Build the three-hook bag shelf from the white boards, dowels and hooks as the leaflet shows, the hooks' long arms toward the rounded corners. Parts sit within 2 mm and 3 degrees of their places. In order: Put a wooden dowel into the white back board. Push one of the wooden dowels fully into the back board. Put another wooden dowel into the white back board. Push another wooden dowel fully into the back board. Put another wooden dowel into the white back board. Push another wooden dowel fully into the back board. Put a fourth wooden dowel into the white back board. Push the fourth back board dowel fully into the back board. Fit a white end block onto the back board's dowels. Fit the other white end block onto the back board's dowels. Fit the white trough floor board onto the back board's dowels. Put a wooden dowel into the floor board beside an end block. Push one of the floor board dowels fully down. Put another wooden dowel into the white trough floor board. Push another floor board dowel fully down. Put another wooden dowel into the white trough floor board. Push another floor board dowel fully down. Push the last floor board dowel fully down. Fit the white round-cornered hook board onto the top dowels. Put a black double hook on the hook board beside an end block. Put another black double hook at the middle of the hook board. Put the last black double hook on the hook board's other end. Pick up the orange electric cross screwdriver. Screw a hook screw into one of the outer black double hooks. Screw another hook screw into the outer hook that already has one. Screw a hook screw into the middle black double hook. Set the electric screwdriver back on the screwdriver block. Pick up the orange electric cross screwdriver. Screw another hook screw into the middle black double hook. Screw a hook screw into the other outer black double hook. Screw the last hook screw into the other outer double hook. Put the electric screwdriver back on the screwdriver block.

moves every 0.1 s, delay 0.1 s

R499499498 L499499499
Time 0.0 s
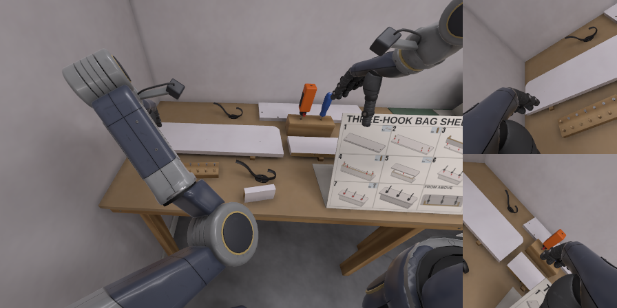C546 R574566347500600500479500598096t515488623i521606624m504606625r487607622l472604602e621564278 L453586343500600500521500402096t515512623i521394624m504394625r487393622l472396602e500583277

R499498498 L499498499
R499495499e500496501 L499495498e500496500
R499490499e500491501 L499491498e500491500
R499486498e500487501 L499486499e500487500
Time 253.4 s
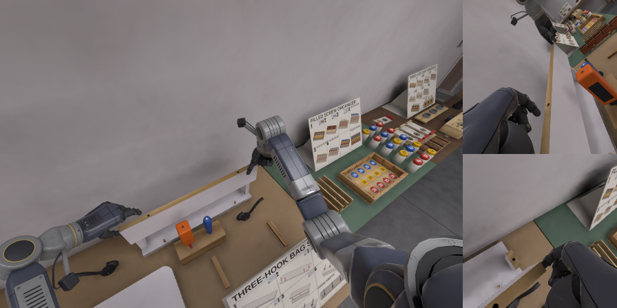C546 R525648368466592479550536578045t515506624i515588625m506543575r490540566l479539560e562621293 L425649312513591540433538436045t513496624i515415625m506456574r490460566l479461560e441637221

R492533494 L508531500
R492533494i503472497 L508532501
R492533493e500506492 L508532501
R492530493 L508529500
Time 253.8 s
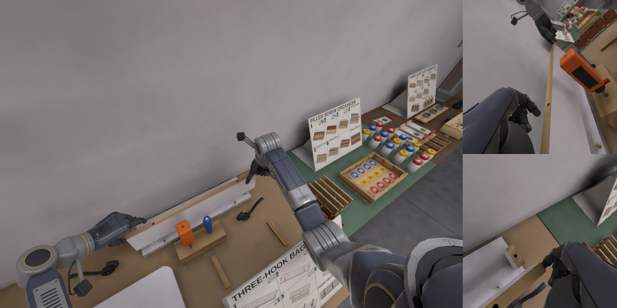C546 R525662368466592480550536579045t515506624i514587625m506543575r490540566l479539560e561624288 L424663312513591540433538436045t513495624i515415625m506456574r490460566l479461560e446638221

R492527494 L508525500t507472498
R492521494i504473497 L508519500
R493515494 L509514501
R493508495i505473497 L509507501
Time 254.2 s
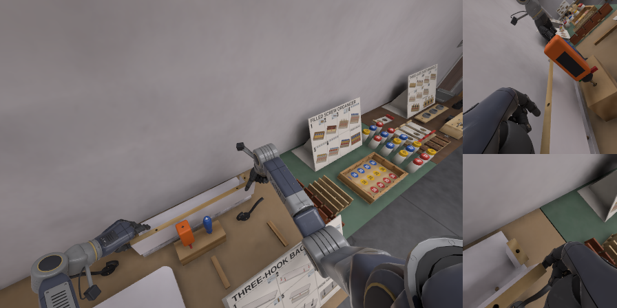C546 R525673368466592479550536579045t515506624i514587625m506543575r490540566l479539560e561626285 L424673311513591540433538436045t514496624i515415625m506456574r490460566l479461560e448638221

Ri505474497
hold
Lt507471497
R492500495i503475497 Lt507470497
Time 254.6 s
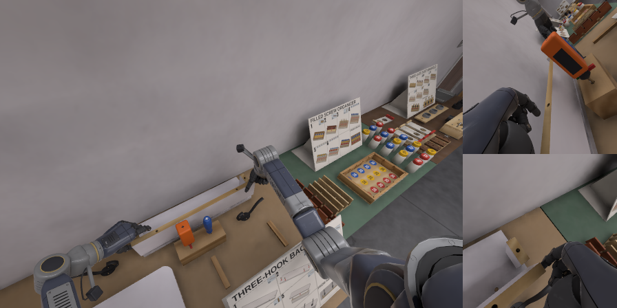C546 R525674368466592480550536579044t515506624i516586625m506543575r490540566l479539560e561627285 L424675311513591540433538436046t514496624i515415625m506456574r490460566l479461560e448638221

R491502497 L508499504
R490503500i503476498 L507500506
R490503502 L506501507
R490503501500498502500 L506502507t507470497
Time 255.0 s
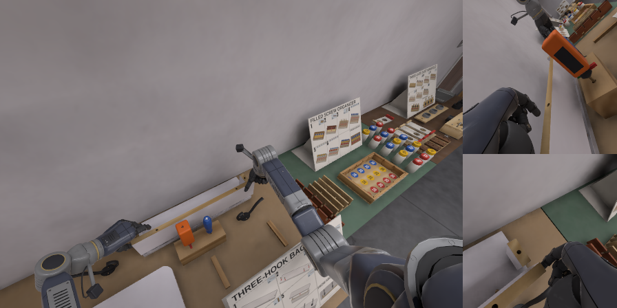C546 R524675369466592480550536579045t515506624i515587625m506543575r490540566l479539560e561626286 L424675313513591540433538436045t514496624i515415625m506456574r490460566l479461560e447638221

R491502499i503476498 L507500505502501499500
hold
Lt507470497
Ri503476498
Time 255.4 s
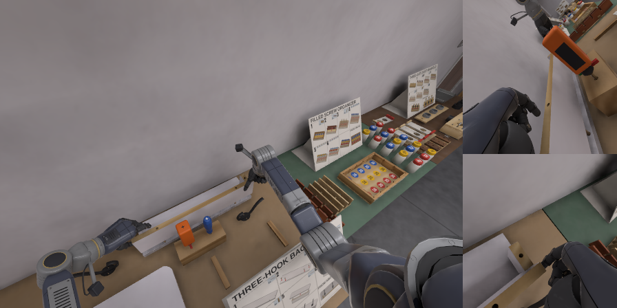C546 R524676370466592480550536579045t515506624i515587625m506543575r490540566l479539560e560625287 L423676314513590541432538437045t514495624i515415625m506456574r490460566l479461560e445638221

R492500495 L509499501
R492502495 L509501501
R492504495 L509503501
R492505495i503476498 L509504501
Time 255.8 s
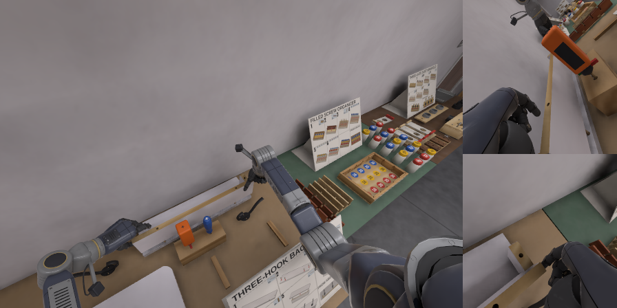C546 R523676371466592480550535579045t515506624i515587625m506543575r490540566l479539560e560625287 L423676314512590541432538437044t514495624i515415625m506456574r490460566l479461560e445638221

R492505495i503477498 L509504501
R492505494 L509504501
R492506494 L509504500
R493508494i504476499 L509506501t508471496
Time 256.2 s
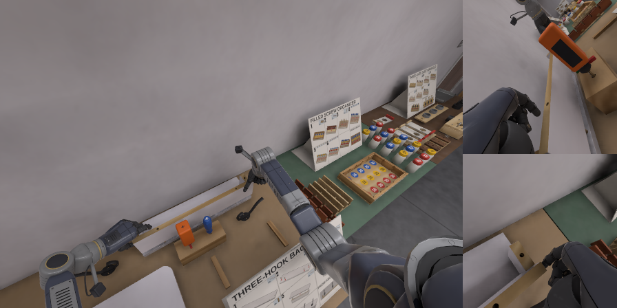C546 R523678371466592481550535579045t515506624i515588625m506543575r490540566l479539560e560626287 L423678314512590541432538437043t513494624i515415625m506456574r490460566l479461560e445638221

R492509494i504477499 L509507502
hold
Lt509474497
Lt509476497
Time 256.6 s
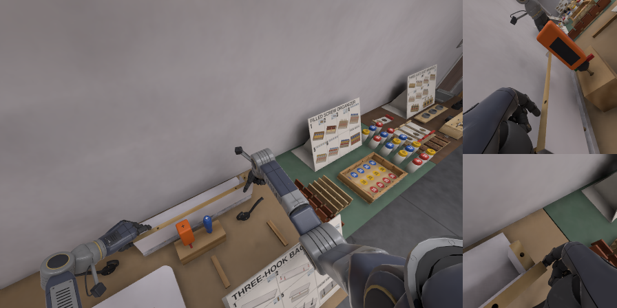C546 R523679372466592482550534579045t515506624i515588625m506543575r490540566l479539560e560626288 L422679315512591541432537437039t512490623i515415625m506456574r490460566l479461560e445638222

Lt508476498
R492505494 L511504502t508477498
R492508495i503477499 L510505503
R492510496 L509507503t508478498
R494506498 L509507503t508478499
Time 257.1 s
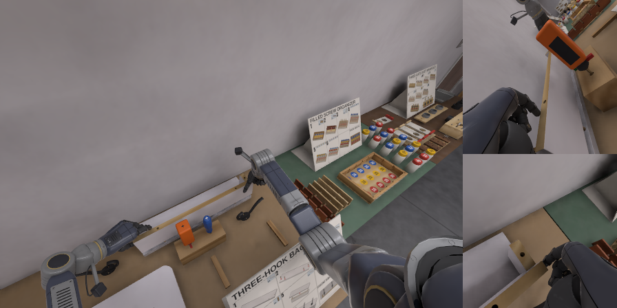C546 R523680372466592481550535579045t515506624i515587625m506543575r490540566l479539560e559626288 L422680315512591541432537437041t512491624i515414625m506456574r490460566l479461560e444638222

R497502498i503478499 L509507503t508478499
R499500499i503480499 L508505501t508478499
R500495500 L507502500
R499484499i502484499 L506501499i501502501
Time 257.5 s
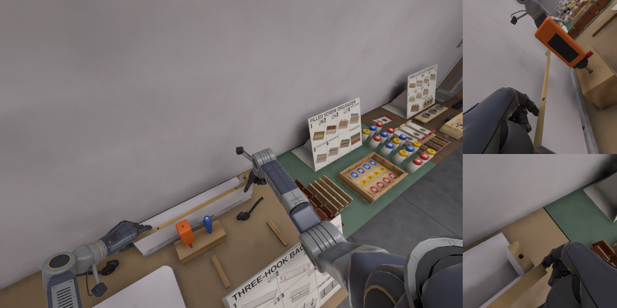C546 R524680372466592480550536579043t515506624i516583626m506543575r490540566l479539560e560625288 L422681315512590541432538437040t513490624i514413625m506456574r490460566l479461560e444638222

R497474498500497502500i502486499 L505500498t506480499
R493476497502493501500i502487499 L504498497t505482498i501502500
R489484497504488500500t500502500i501491499 L502496497t504484499
R487492497505483499500i501495500 L502496498t503485498
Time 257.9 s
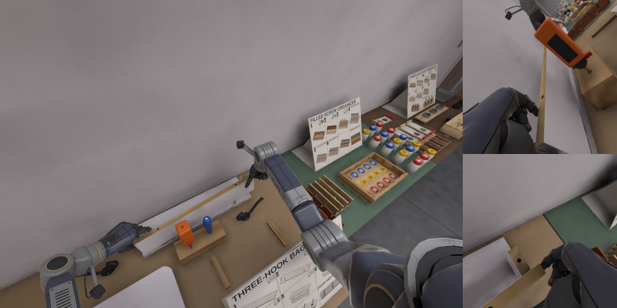C546 R524672372467592480545534583042t515506624i516583626m506543575r490540566l479539560e560625288 L421681313513590541432538437037t518487625i515415626m506456574r490460566l479461560e444638221

R486496498506481499500i501494500 L502496499t502486498
R486498499507481500500i502492500e505500498 L503494499t501486498i501501500
R486499499507481500500 L503490499t500486498
R486498499507481500500i504488500 L505487500t500486498
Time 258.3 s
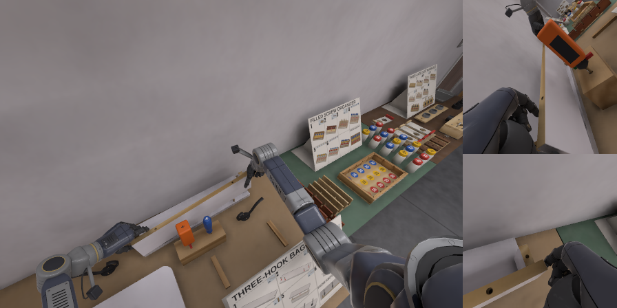C546 R521671373475595481524525594044t515507624i513589625m506543575r490540566l479539560e562625287 L421680313513590541433538437039t519490625i515416625m506456574r490460566l479461560e444638222

R485498498507481500500i505486500 L506484500t499485498
R484498497507480500500 L508481501500501499500t499483499i501499500
R483499496507480499500i506484501 L509481503499501499500t498480499
R482500496507480499500i507483501 L514487507496501499500t499476499e492500499
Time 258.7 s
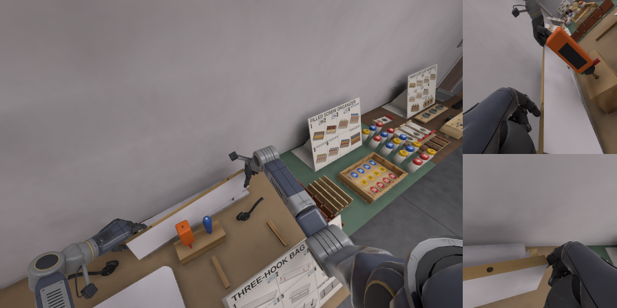C546 R518671374482597486500515599045t515508624i512591624m506543575r490540566l479539560e563626286 L420673313512591540433538436049t517500624i515415625m506456574r490460566l479461560e444638222

R481500495507479500500i507481501 L518493510494501499500t500485501i500505500e489499499
R479500494507478501500i508478501 L522496512493501500500t501477501i501514500m500500498r500500498l500500498
R477501492506477501500i508477500 L527497514493502500500t502462499i502526497m500500497r500500497
R475501491506476500500i509475500 L529497515493502499500t502442495i504535491m500500497l501500497
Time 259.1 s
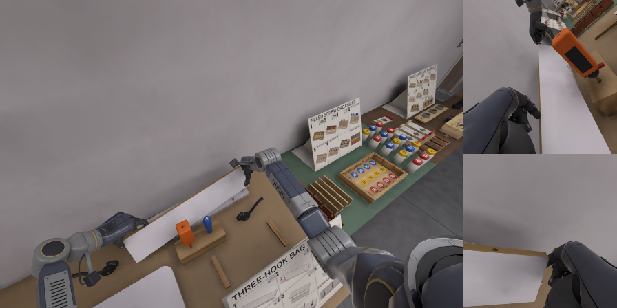C546 R516670376488599493477504597046t515508624i511593624m506543575r490540566l479539560e565626285 L422671316510595531433529432062t516516622i514421625m506456573r490460565l479461559e440637222

R471501488506475500500i509472500 L532498516492502499500t502438496i505533491m500500497r500500497
R466503483505473500500i510468500 L536499517491502500500t501441497i504525493m500500497r500500497l501499498
R501500497499502500500i510466500 L499499497502500500500i504522493m500500497l500500498
Ri502491500 Lt501473491i500500501m500500497r500500497l500500498
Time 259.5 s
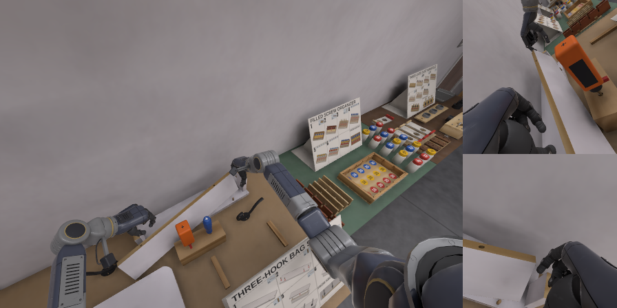C546 R510671375490599497456498590034t515508624i520570624m506543575r490540566l479539560e565626285 L431671320510597521432522430000t517468622i518450618m506456569r490460562l479460556e434636224

R512495504i497514502 Lt501493497m500500497l500500498
Ri497520502 Lt501495498m500500497r500499497l500499498
Ri496516500 Lt501497499i501501499m500500497l500499498
Ri497507500 Lt498523505i497477505m500500509r499498505l501502504
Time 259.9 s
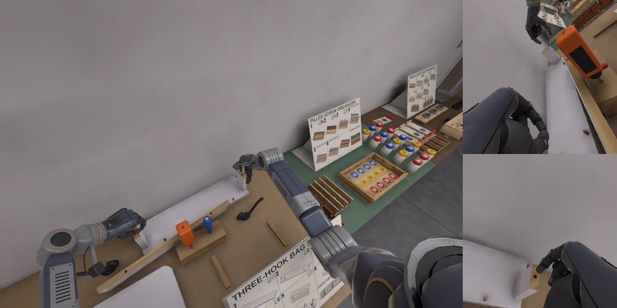C546 R517670379490600498467499595039t515508624i518581626m506543575r490540566l479539560e566626286 L423671318508596526433525430000t517459619i518447620m506456565r490460559l479460553e437637223

L501499499t498532505i497468505r500500508l501502504
Ri499501500 Lt498530504i497471504r500501507
Ll500500502
hold
